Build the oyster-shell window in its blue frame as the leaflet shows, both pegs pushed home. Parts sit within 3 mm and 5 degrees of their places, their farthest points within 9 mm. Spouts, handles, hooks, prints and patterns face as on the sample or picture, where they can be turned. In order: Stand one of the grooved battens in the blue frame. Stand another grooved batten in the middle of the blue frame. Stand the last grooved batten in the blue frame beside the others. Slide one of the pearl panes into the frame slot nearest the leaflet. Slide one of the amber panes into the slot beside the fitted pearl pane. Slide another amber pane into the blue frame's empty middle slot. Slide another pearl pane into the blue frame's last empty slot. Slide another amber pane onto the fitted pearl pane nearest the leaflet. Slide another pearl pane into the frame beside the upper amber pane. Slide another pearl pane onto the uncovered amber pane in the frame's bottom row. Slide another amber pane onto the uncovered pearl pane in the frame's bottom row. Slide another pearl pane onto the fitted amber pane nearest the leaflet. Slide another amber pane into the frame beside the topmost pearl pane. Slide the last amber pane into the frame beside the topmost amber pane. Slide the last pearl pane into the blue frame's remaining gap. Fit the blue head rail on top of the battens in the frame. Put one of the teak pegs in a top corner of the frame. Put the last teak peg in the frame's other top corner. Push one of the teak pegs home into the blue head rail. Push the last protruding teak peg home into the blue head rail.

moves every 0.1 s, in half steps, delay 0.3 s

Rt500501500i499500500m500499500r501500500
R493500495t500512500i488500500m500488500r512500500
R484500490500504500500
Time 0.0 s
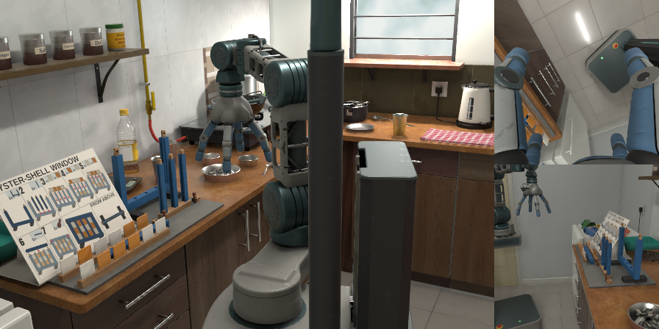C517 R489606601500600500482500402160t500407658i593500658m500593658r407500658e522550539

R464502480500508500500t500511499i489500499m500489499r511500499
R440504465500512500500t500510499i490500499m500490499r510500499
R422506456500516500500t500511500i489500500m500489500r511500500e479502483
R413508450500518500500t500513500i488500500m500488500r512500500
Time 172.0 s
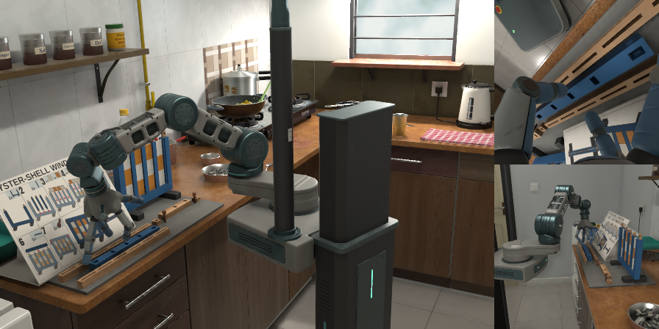C517 R403665616517594530413500550042t500470657i626500635m500531657r373500635e451580625

R500510500
R498520502
R501522508
R506520513
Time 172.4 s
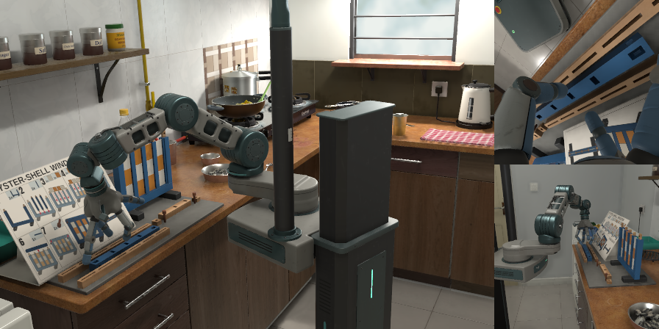C517 R403665616517594530413500550042t500470657i626500635m500531657r373500635e451581625

R514512526e514510526
R523504541
R532500558500500500500
R537498567i499500501
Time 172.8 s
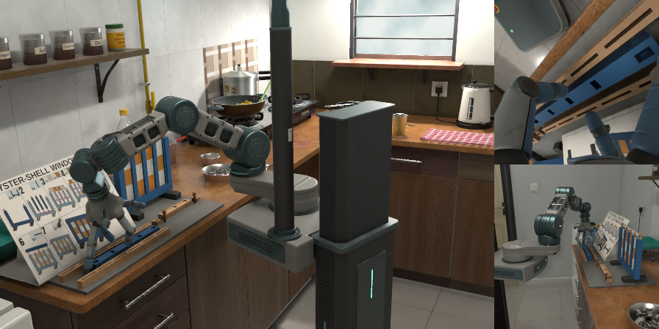C517 R404669619517594530413500549042t500470657i627500635m500531657r373500635e452583628

R540498570i498500501
R542500572i497500502
R542500572i498500502
R540500570i502500498
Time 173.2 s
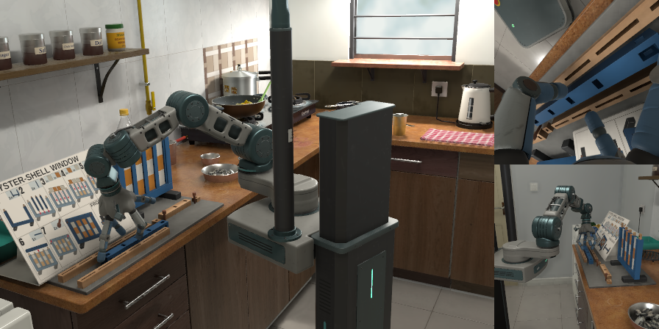C517 R412669632516594530413500549042t500470657i626500636m500531657r373500635e459580639

R538500569i503500497
R537500565i503500497
R528500548i503500497
R519500529
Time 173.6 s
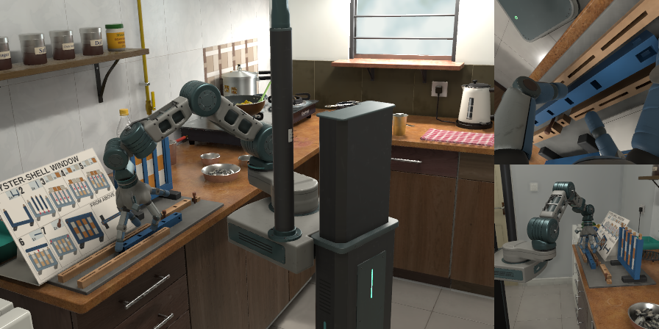C517 R420669647516594529413500549042t500470657i624500637m500531657r373500635e468575650

R509498515498500500500
R506498509494500503500
R506498511489500506500i503500497
R509498515482500511500
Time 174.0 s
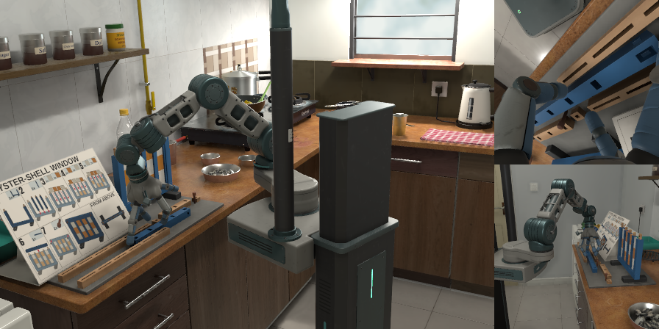C517 R425669655516594529413500549042t500470657i625500637m500531657r373500635e472572654

R511496518476500514500
R513496520474500514500i502500498
R511496518474500514500
R509496515478500512500i501500499
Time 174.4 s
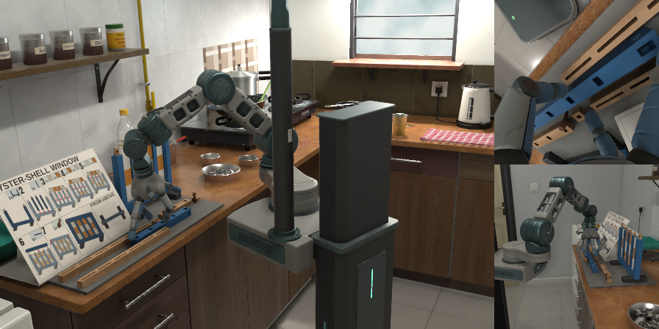C517 R426669657509598518413500549042t500470657i625500637m500531657r373500635e479569662

R508496511483500507500
R503498506490500504500
R500500502496500503500
hold
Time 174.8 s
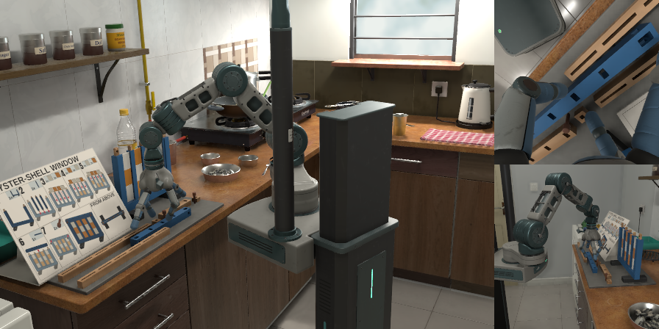C517 R428668660501600502413500549042t500470657i625500637m500531657r373500635e488566670

hold
hold
hold
R500500502
R501500504
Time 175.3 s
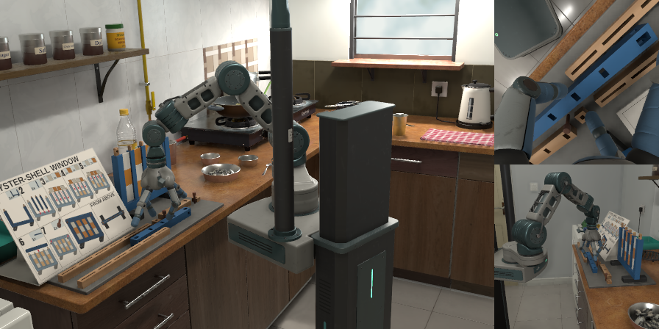C517 R428668660500600500413500549042t500470657i625500637m500531657r373500635e489566671

hold
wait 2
R502508498498502500500
R502516498e500510500
R500524500500502500500e493518497
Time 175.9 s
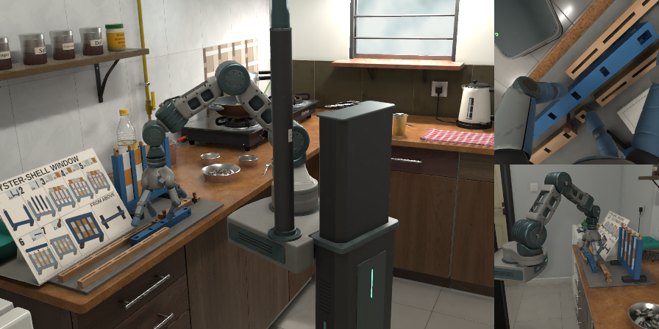C517 R428668661500600500413500549042t500470657i625500637m500531657r373500635e489566671

R502528500
R500528498
R500522500
R500512500
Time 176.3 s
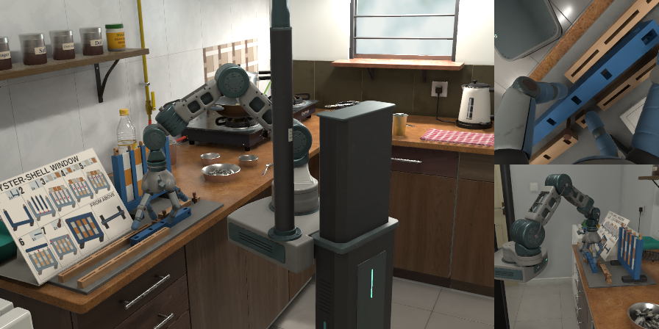C517 R428673660500600500414500550042t500470657i625500637m500531657r373500635e488568671

hold
R500500500
hold
Rt500510500m500495501
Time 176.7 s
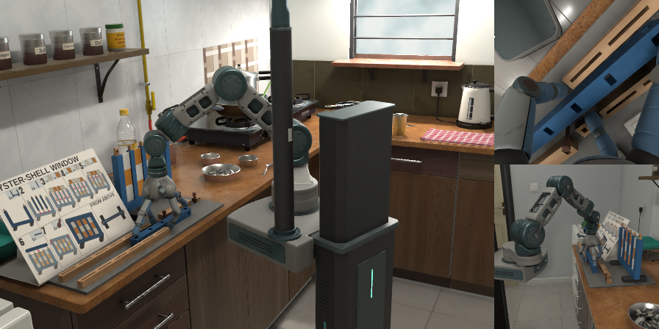C517 R428676660500600500414500550042t500470657i625500637m500531657r373500635e486569671

hold
Rm500495501
Rm500493500
Rt500502500
Rt500503500m500495499
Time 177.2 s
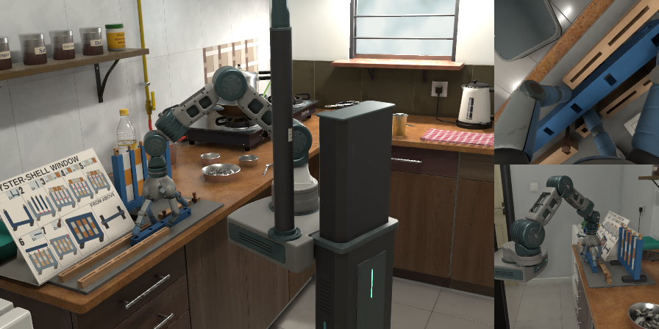C517 R428676660500600500414500550029t500479658i625500637m500526658r373500635e486569671

Rt500503500m500496499
Rt500504499m500494498
Rm500492497
Rt500503498m500490497
Rt500503497m500489496
Rm500489495
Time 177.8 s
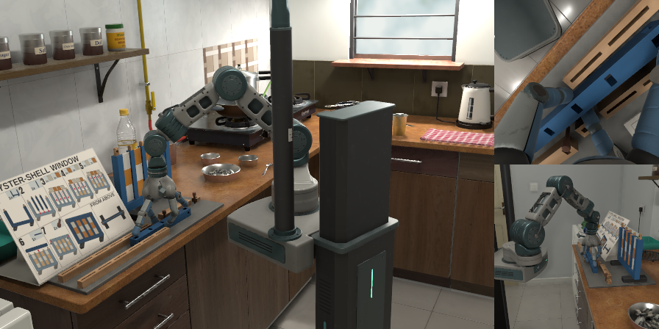C517 R428676660500600500414500550022t500480658i625500637m500521658r373500635e486569671

hold
R500498500
R500486500
R502470500
R502446500
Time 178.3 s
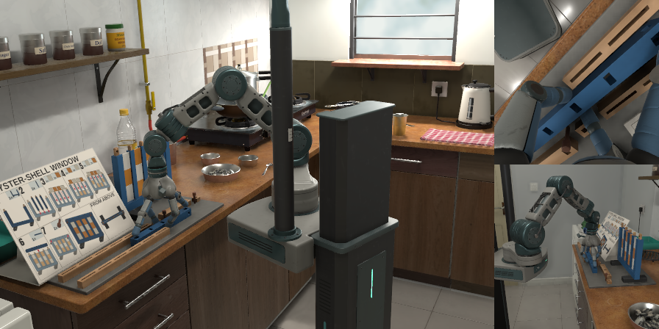C517 R428676660500600500414500550022t500478657i625500637m500519657r373500635e486569671

R502426500
R501412506
R500408514
R498410537
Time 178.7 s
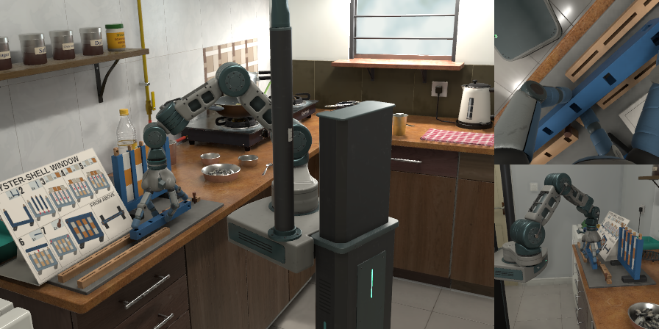C517 R428666660500600500414500550022t500478657i625500637m500519657r373500635e491565671

R493414558
R490416573
R488418577
R488420577
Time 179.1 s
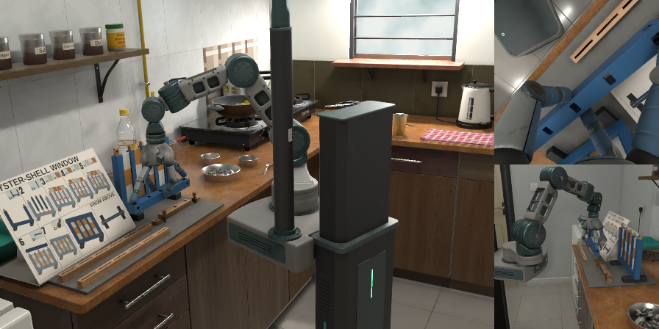C517 R428646668500600500414500550022t500478657i625500637m500519657r373500635e497560675

R489422579
R489422579
R489422579
R484424578502498500500
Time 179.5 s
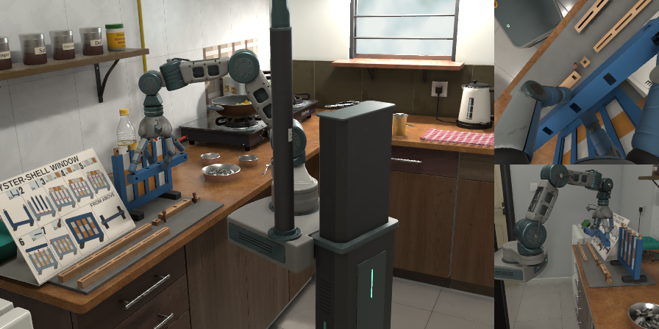C517 R425629684500600500414500550022t500478657i625500637m500519657r373500635e497558681

R478432575
R462454565e442508516
R448476553e429514514
R440492542
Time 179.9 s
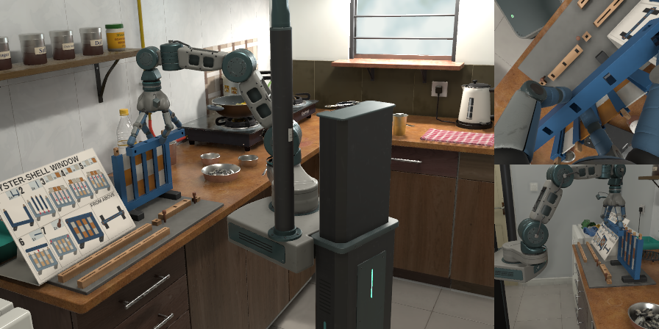C517 R422613701500600500413500549022t500478657i625500637m500519657r373500635e492559686

R443504536
R458510525
R474514514
R489510508
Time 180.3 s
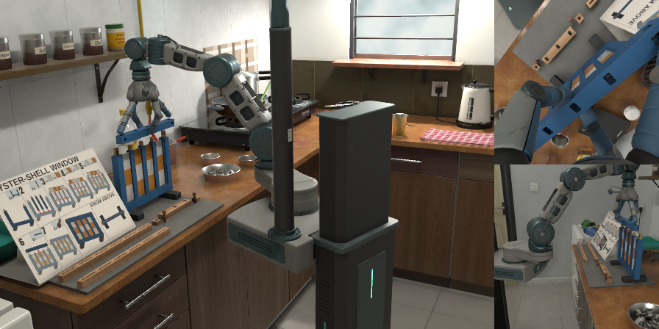C517 R411610711500600500413500549022t500478657i625500637m500519657r373500635e477563688

hold
hold
hold
hold
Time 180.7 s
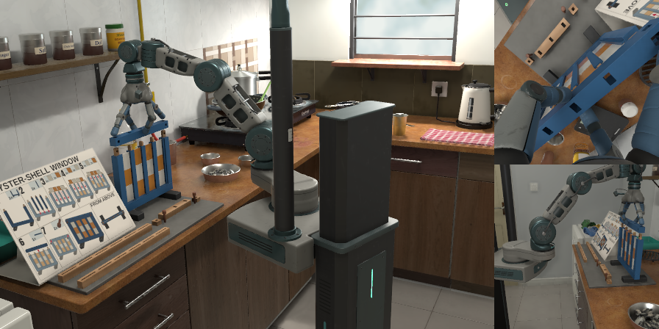C517 R407612713500600500413500549022t500478657i625500637m500519657r373500635e473566689

hold
R498502498498500498500
R498508498497500494500
R496512499497500494500
R498514500
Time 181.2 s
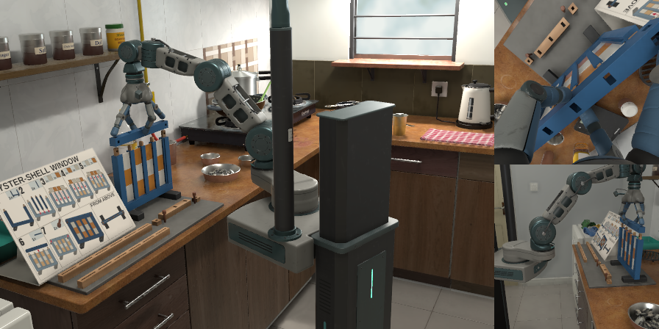C517 R407612713500600500413500549022t500478657i625500637m500519657r373500635e473566689

R502514500
R502514500
R500516500
R500516500
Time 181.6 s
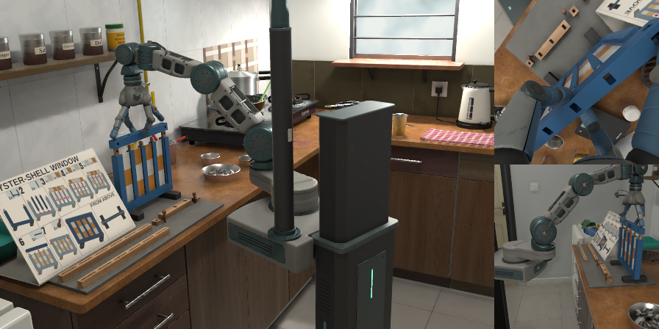C517 R407615713503600498413503549022t500478657i625500637m500519657r373500635e471567689

R500516500
R500516500
R500516500
R500512500
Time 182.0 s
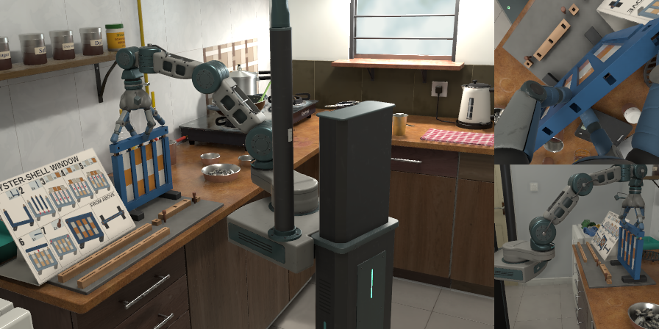C517 R407618713503600498413503549022t500478657i625500637m500519657r373500635e472567689

R500504498
R500500498
hold
hold
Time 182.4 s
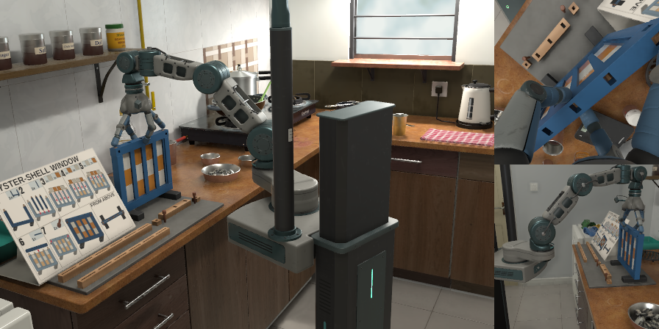C517 R407621713503600499413503549021t500478657i625500637m500519657r373500635e472567689

Rt500492500m500506499
Rt500490499
Rt500492498
Rt500496500m500508501
Rt500501501m500505501
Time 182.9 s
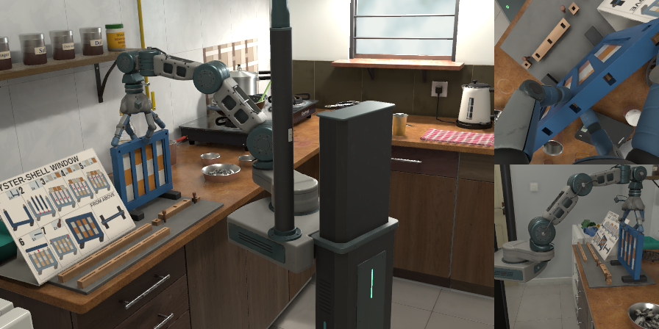C517 R407621713503600498413503549030t500473657i625500637m500522656r373500635e472567689

R500498502
Rt500502501m500501501
R500500502
Rt500501500
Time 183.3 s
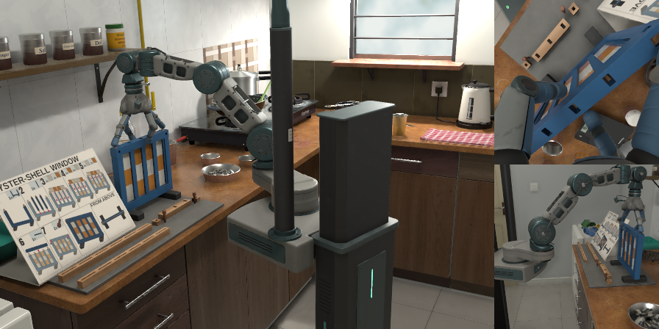C517 R407621713503600498413503549039t500470657i625500637m500528657r373500635e472567689

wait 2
R500488500t500497500i457500521m500503500r545500522
R502476498
R511464492i462500516
R526462486i476500506r524500506
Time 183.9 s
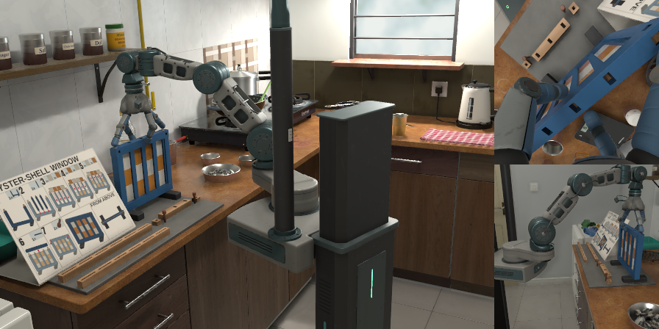C517 R407620713503600498413503549038t500471657i624500637m500529658r374500636e472567689

R552472469i484500502r516500502
R573490453i487500501r514500501
R566518448i488500500r512500500e576480481
R542540450i489500500r511500500e546514484
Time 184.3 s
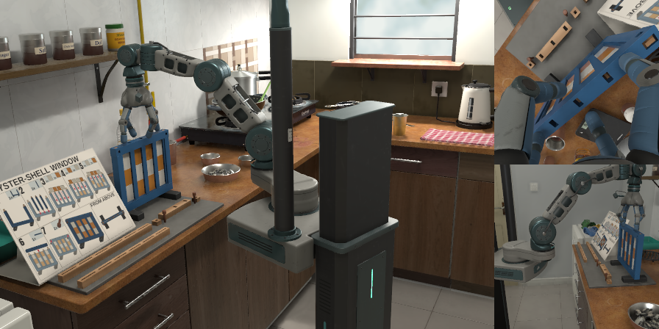C517 R411613710503600499413503549044t500468657i581500657m500532658r419500657e478563687

R526556449500500500500i489500500r511500500e525542480
R517568442i489500500r511500500
R514578435500500502500i489500500r511500500
R512584435i489500500r512500500
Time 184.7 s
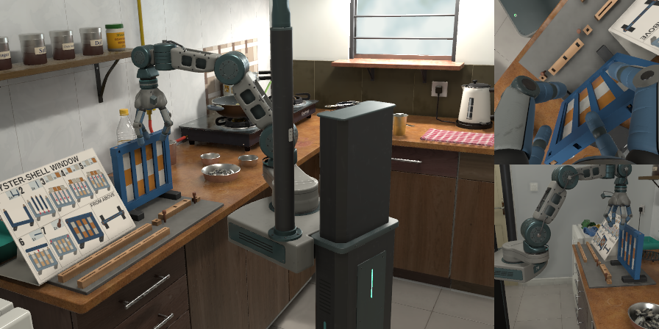C517 R422618700502600499413503550044t500468657i566500658m500532658r434500658e490563683

R514586435i488500500r512500500
R512586435500498502500i488500500r512500500
R511584441i487500500r512500500
R510582452i487500500r513500500
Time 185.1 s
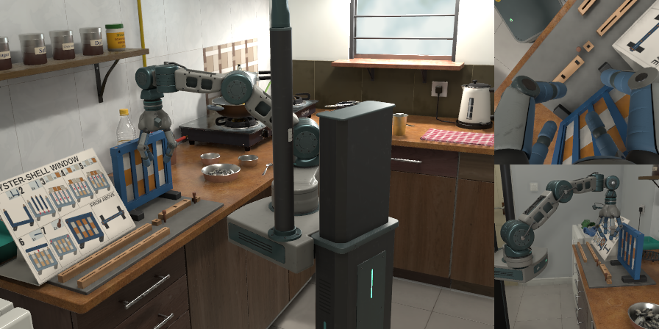C517 R426635687501600499413501550044t500468657i554500658m500532658r447500658e493581675

R507580468i487500500r513500500
R503574483t500504499i495500498m500494498r505500498
R501560494500500502500t500501500i497500500m500500499r503500500e494562487
R502544500t500499500i497500500m500501500r503500500e490546491
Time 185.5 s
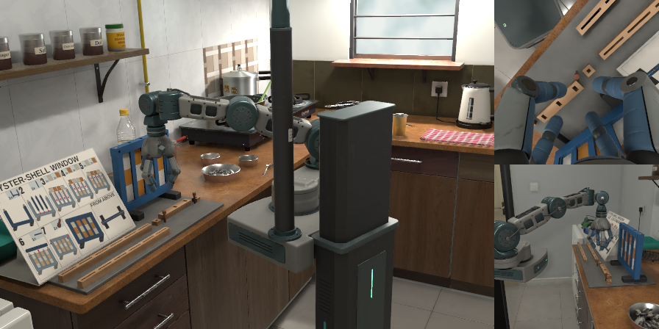C517 R428653676501600500413501549044t500468657i539500658m500532658r461500658e495599666

R500528498500500500500e495526497
R500512500e498510500
hold
hold
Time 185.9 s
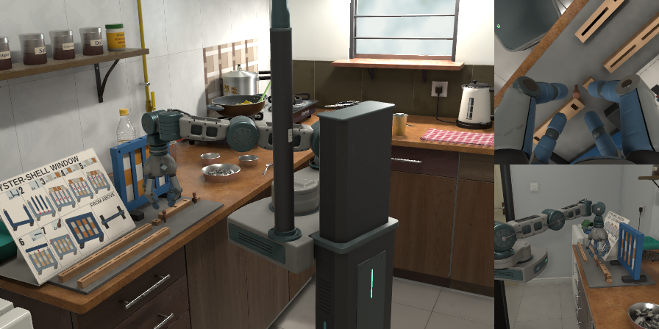C517 R428665675500600500413500549043t500469657i533500658m500531657r467500658e494609664

hold
R500500500
R498500500
R494500503 B497500501
R491500510 B494500501
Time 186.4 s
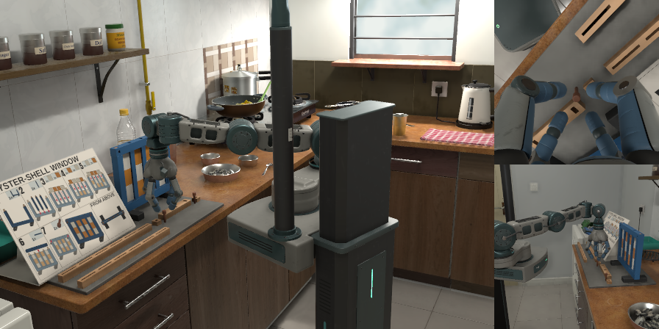C517 R428666675500600500413500549044t500468657i532500658m500531657r468500658e494610664

R490500514 B491500500
R485500519 B489500500
R483500521 B487500500
R483498519 B487500500
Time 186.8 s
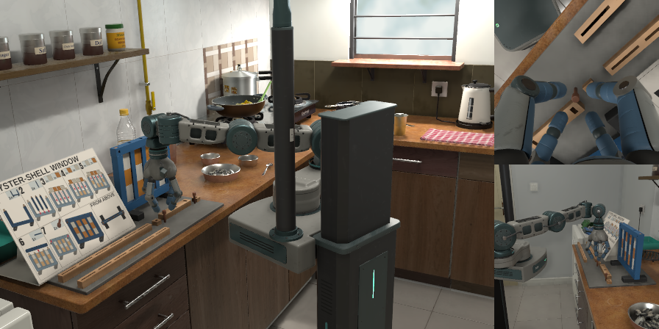C517 R428666675500600500413500549044t500468657i532500658m500531657r468500658e494610664

R485498519 B488500500
R487500516 B490500500
R490500512 B493500500
R495500507 B496500500
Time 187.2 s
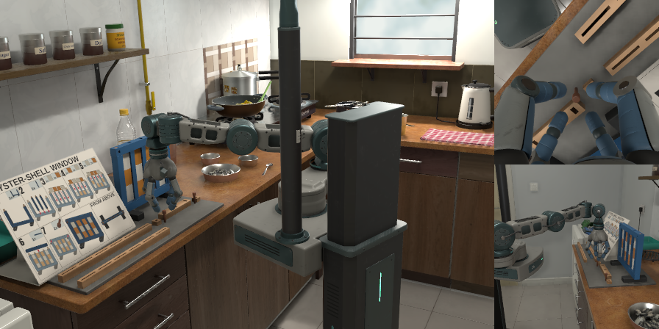C517 R428666675500600500413500549044t500468657i532500658m500531657r469500658e494609663

hold
hold
hold
R500506500t500504500i495500500m500496500r505500500
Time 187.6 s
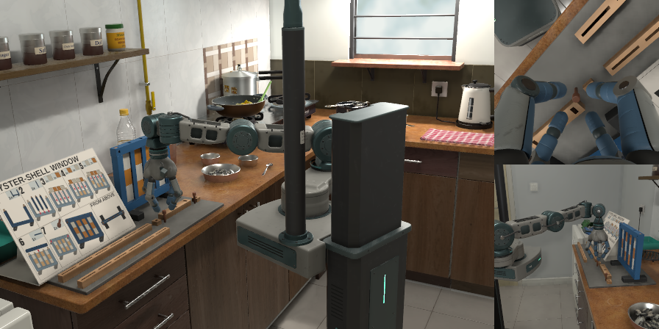C517 R428666675500600500413500549044t500468657i532500658m500531657r469500658e494610663

R500512500
R500518502t500504500i494500500m500495500r505500500
R500522502t500505500m500495500r504500500
R500520500t500505498i492500497m500493497r508500497
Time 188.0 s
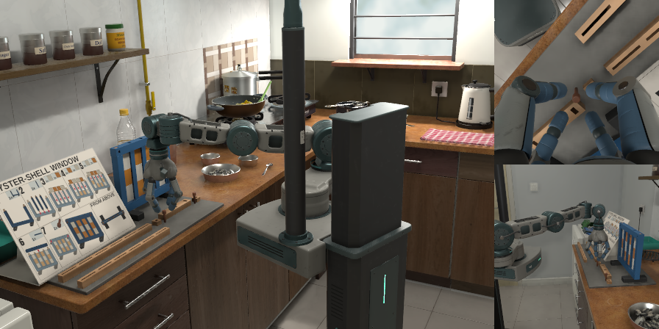C517 R428667675500600500413500549039t500471657i529500658m500529657r472500658e494611663

R500516500t500502500i499500500m500498500r502500500
Rt500504498i492500497m500493497r508500497
Rt500498501i502500501m500503501r498500501
R500500500t500502499i495500498m500496498r504500498
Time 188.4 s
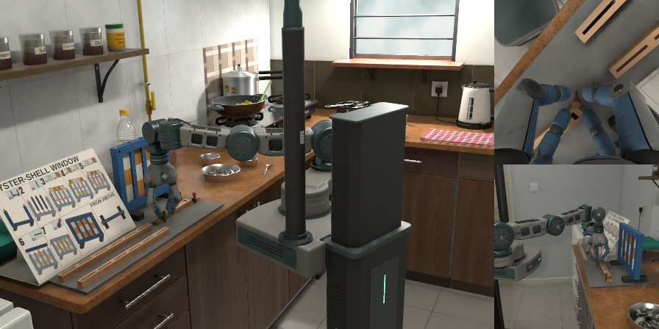C517 R428671675500600500413500549028t500476656i522500656m500523656r478500656e494615663

Rt500498502i504500502m500503502r496500502
Rt500502501i498500501m500499501r502500501
Rt500502501m500499502
Rt500505500i496500501m500497501r503500501
Rt500505500i496500500m500496500r504500500
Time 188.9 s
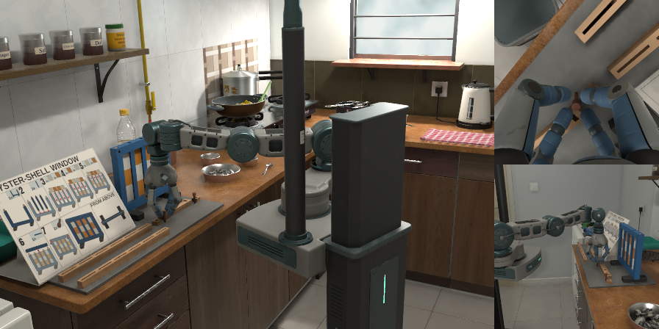C517 R428671675500600500413500549028t500476657i522500657m500523657r478500657e494615663

Rt500505500i495500500m500495500r504500500
Rt500505500i495500500m500495500r505500500
Rt500505500i495500500m500496500r505500500
Rt500505500i495500500m500495500r505500500
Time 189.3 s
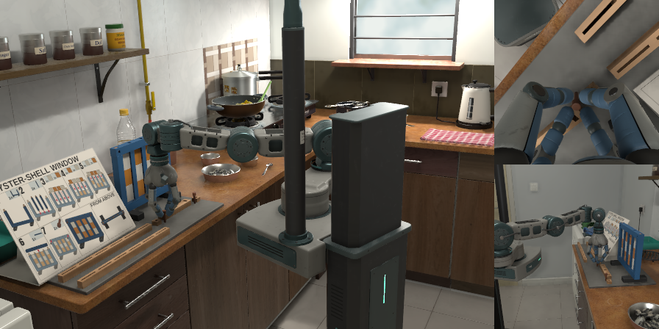C517 R428671675500600500413500549018t500482657i517500657m500519657r483500657e494615663

Rt500501500i499500500m500495500r500500499
Rt500501499i498500499m500499500r502500499
Rt500509495i486500492m500488493r514500492
Rt500518490i474500484m500477485r526500485
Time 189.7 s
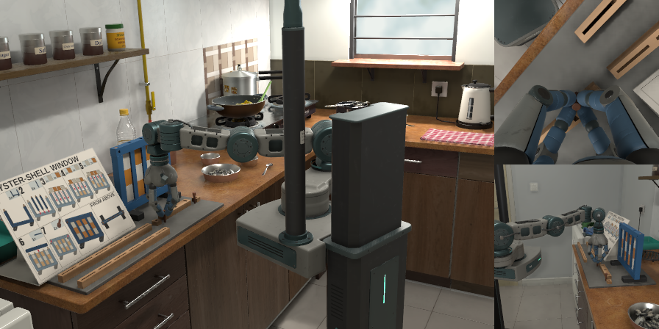C517 R428671675500600500413500549010t500486658i514500658m500515658r485500658e494615663

Rt500523486i466500476m500468477r534500477
Rm500469478
Re513498504
Rt500521487i468500477r532500478e519498507
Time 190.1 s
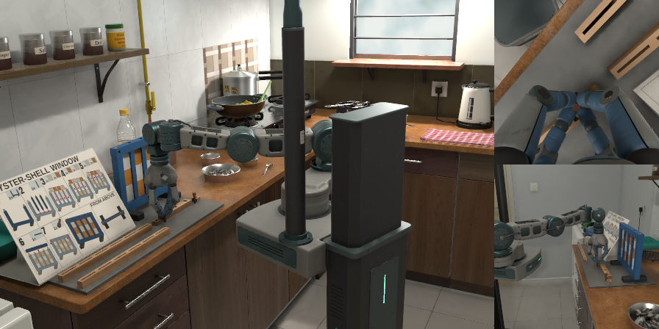C517 R428671675500600500413500549006t500487657i512500657m500513657r487500657e494615663

hold
Re516502510
hold
Re512502512
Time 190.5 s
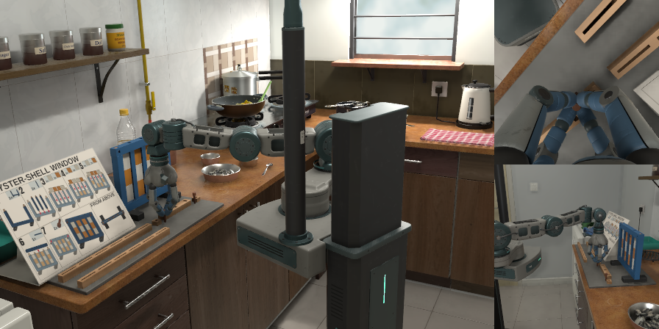C517 R428671675500600500413500549006t500488657i512500657m500513657r487500657e496615664

Re509502515
Re508500513
Re509496515
Re511472518
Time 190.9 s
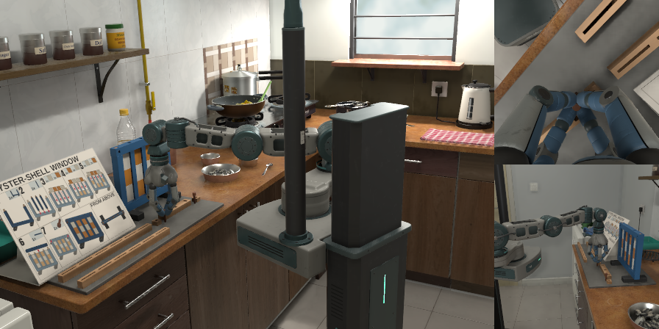C517 R428671675500600500413500549006t500488657i512500657m500513657r487500657e498615665

Re514422524
Re514392526
Re507414517
Re500440510
Re496442511
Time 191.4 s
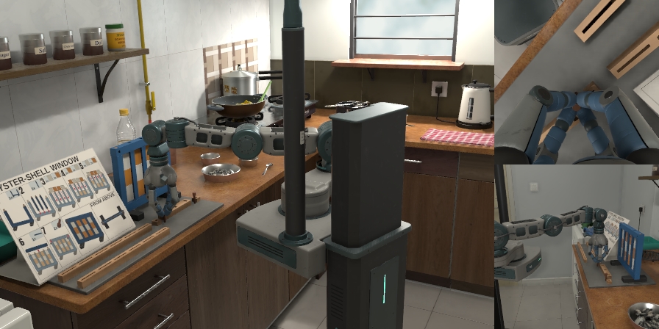C517 R428671676501600501413500549006t500488657i512500657m500513657r487500657e499603668

Re492442511
Re489450510
Re487454508
Re485456509
